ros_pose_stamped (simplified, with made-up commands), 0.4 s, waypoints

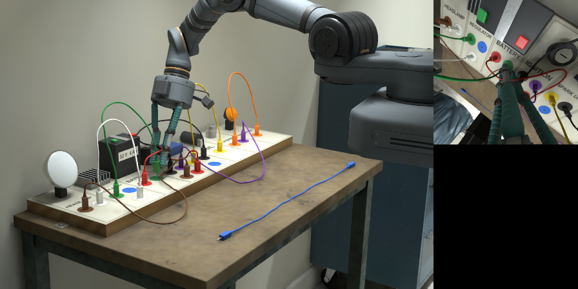R 646 27 72, -4 45 -89, 90 -37 -22, 14. Base. Camera -179 1340 585, 44 -85 -29, -89 -46 1
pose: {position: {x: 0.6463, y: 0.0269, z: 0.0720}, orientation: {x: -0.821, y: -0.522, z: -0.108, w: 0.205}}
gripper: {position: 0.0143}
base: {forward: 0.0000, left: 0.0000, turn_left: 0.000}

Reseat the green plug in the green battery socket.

pose: {position: {x: 0.6482, y: 0.0274, z: 0.0691}, orientation: {x: -0.819, y: -0.525, z: -0.107, w: 0.205}}
gripper: {position: 0.0005}
base: {forward: 0.0000, left: -0.0001, turn_left: 0.000}
